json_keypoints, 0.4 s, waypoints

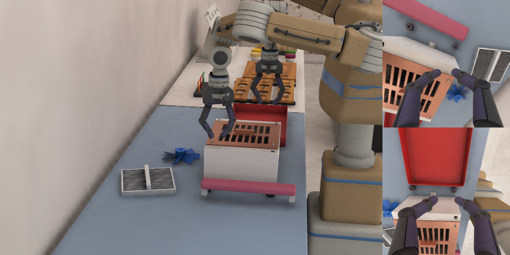R 285 -216 951, 0 0 -100, -100 0 0, 34, tips 0 -25 146, 0 25 147. L 416 132 950, 1 0 -100, 91 42 0, 21, tips 0 19 146, 0 -18 147. Base. Camera 219 1773 1576, 16 -93 -35, -99 -17 0
{"right": {"points": [285.3, -216.4, 1070.6, 312.2, -216.2, 950.6, 258.5, -216.3, 950.6], "thumb": [0.0, -25.1, 145.6], "index": [0.0, 25.2, 147.1]}, "left": {"points": [414.8, 132.1, 1070.2, 434.1, 140.1, 950.2, 397.0, 122.9, 950.1], "thumb": [0.0, 19.2, 146.1], "index": [0.0, -18.3, 146.6]}, "base": [0.0, 0.0, 0.000]}

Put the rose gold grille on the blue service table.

{"right": {"points": [346.5, -275.1, 1073.4, 373.2, -275.2, 953.4, 319.8, -275.3, 953.4], "index": [0.0, 25.1, 147.1]}, "left": {"points": [372.1, 47.7, 1071.1, 379.4, 67.4, 951.1, 364.1, 28.4, 951.1], "thumb": [0.0, 19.4, 146.2], "index": [0.0, -18.8, 147.0]}, "base": [0.2, 0.0, 0.000]}
